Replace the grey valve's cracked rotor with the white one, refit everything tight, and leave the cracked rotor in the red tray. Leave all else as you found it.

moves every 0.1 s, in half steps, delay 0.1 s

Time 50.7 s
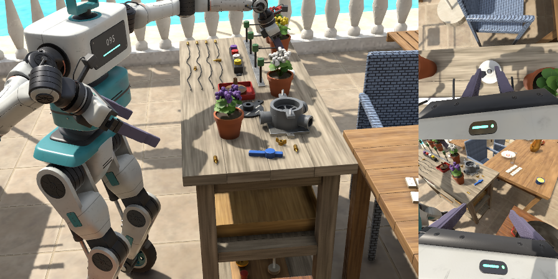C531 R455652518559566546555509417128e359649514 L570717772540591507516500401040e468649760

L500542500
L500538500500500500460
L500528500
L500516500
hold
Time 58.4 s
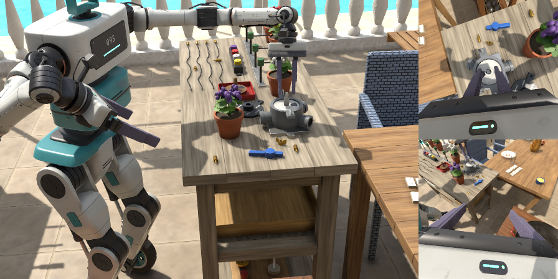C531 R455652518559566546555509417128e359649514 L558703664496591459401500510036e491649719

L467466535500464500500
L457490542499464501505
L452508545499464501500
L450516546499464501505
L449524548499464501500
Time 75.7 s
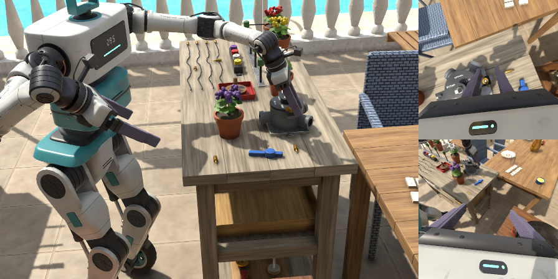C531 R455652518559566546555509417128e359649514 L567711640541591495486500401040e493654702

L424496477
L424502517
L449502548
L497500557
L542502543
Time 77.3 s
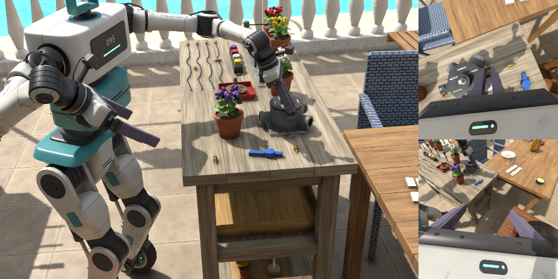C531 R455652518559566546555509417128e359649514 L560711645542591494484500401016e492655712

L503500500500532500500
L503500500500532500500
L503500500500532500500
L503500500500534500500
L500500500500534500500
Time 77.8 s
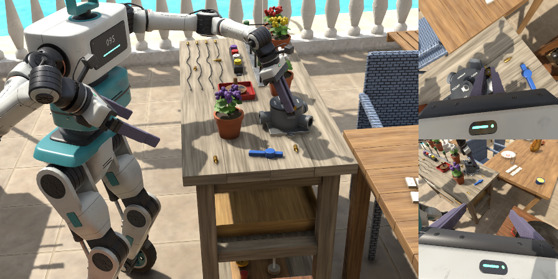C531 R455652518559566546555509417128e359649514 L560711645538591482457500410016e491655717

L500500500500534500500
L500500500500536500500
L500500500500536500500
L500500500500524500500
hold
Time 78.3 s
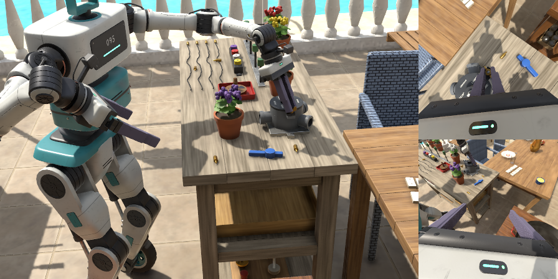C531 R455652518559566546555509417128e359649514 L560711644532591473434501425016e490656720

hold
L501500501497506500518
hold
hold
L501500501500506500500
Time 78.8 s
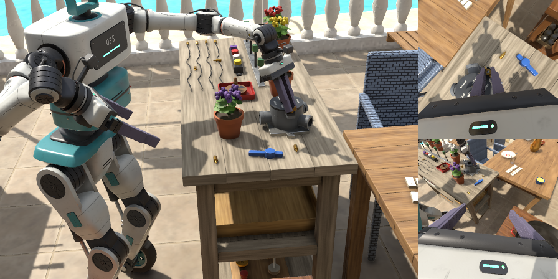C531 R455652518559566546555509417128e359649514 L560711644532591472433500425016e490656720

hold
hold
L499496499
L499480499
L500460503500498500500
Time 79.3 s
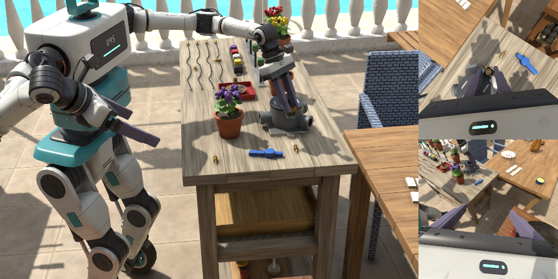C531 R455652518559566546555509417128e359649514 L560710644531591472432500427034e490656720

L498448521499488499500
L497448545496476496503
L494462571496470496500
L492474586496468496504
L491488596497468494500
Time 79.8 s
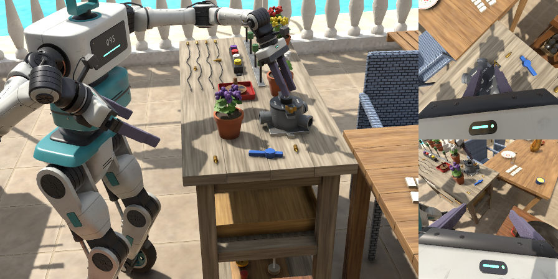C531 R455652518559566547555509417128e359649514 L559698656539589476446500416038e488651729

L490500598497468494500
L488512599497468494500
L490522598497468494500
L491536593497470494500e456498561
L491550585500472494503
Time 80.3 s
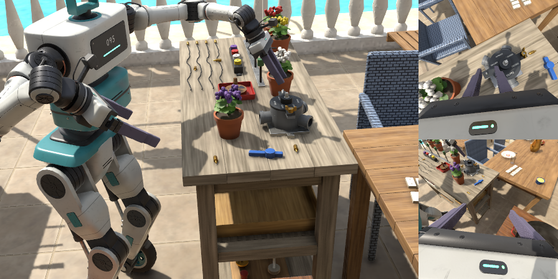C531 R455652518559566547555509417128e359649514 L556700683550585486474500403038e478652749

L493566572500474494500
L494578557499476496500
L497578537500482497500
L498570518500488497500
L499552507
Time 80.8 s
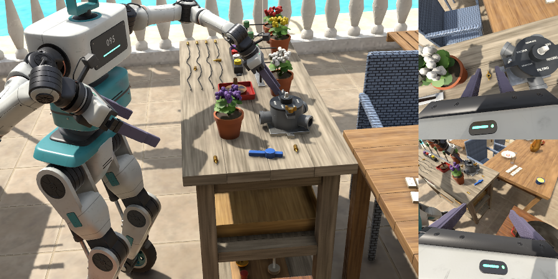C531 R455652518559566546555509417128e359649514 L555719699556583497495500400041e469655758

L499530501
L500512500
hold
hold
hold
L500508500
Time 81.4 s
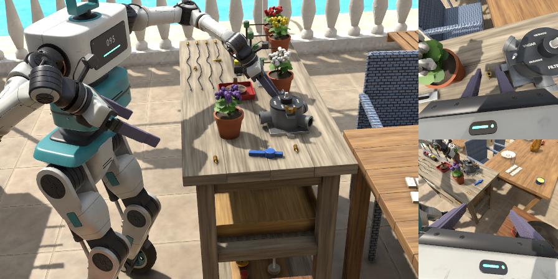C531 R455652518559566546555509417128e359649514 L555725699556583498497500400041e469657758

L500520500
L500532500501500501500
L499536501501500501460
L499528501
L500516500
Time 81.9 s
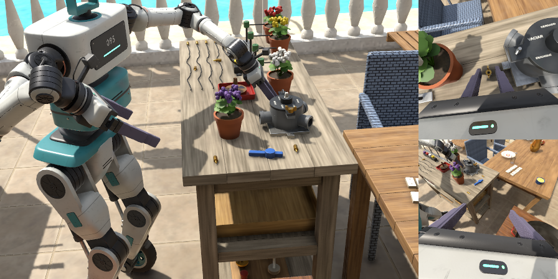C531 R455652518559566546555509417128e359649514 L554732699555583499497500400041e470659757

L500508500
hold
hold
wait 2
L500490500
L500478500500498500500
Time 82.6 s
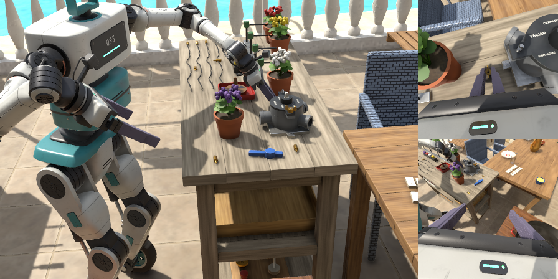C531 R455652518559566546555509417128e359649514 L554733699555583498497500400017e470660756

L503450494500496500500
L503428486500494500500
L506412475500490500500e520478483
L507408462500488500500e531480469
L510412451500486500500e541484454
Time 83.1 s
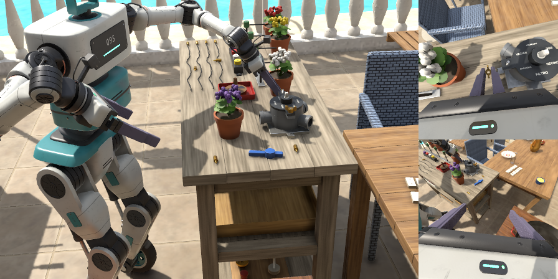C531 R455652518559566546555509417128e359649514 L555716695556583502503500400017e472656755

L512426443500482500500e546486444
L512454452501482499500e540494444
L507486465501486499500
L504506482
L501514493
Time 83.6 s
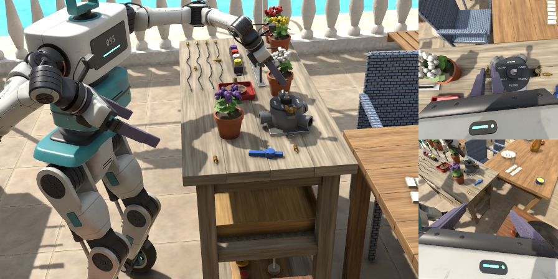C531 R455652518559566546555509417128e359649514 L558703683555583510517501401017e482654742

L500512500
hold
hold
hold
L501504501
L503510503
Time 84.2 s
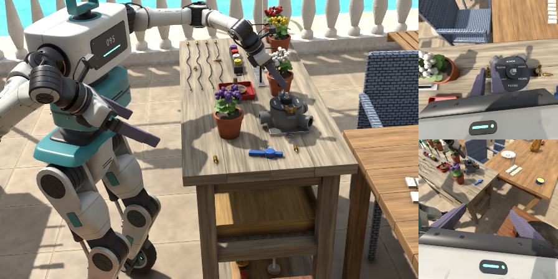C531 R455652518559566546555509417128e359649514 L558705683555583510516501401017e482655741

L500514503500498500500
L499516501
L499514499
L500512500
hold
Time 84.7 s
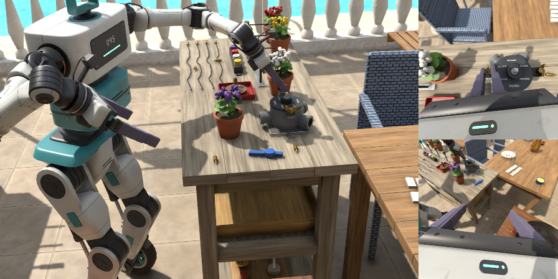C531 R455652518559566546555509417128e359649514 L558709683555583510517500401017e482656741

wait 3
L500500503500500500523
hold
hold
L500500500
hold
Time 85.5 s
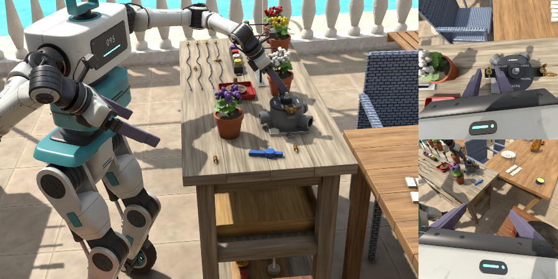C531 R455652518559566546555509417128e359649514 L558709684555583510517500402040e482656741

hold
L500502500499500510500
L501504501494500525500
L503506500494500528500
L500506500
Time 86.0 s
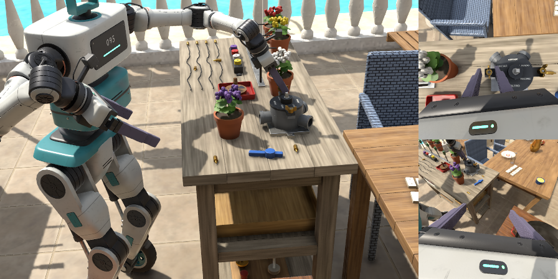C531 R455652518559566546555509417128e359649514 L558710684545589508517500402040e483656739

L479504507
L445502515
L446500534
L480500554
L527502555
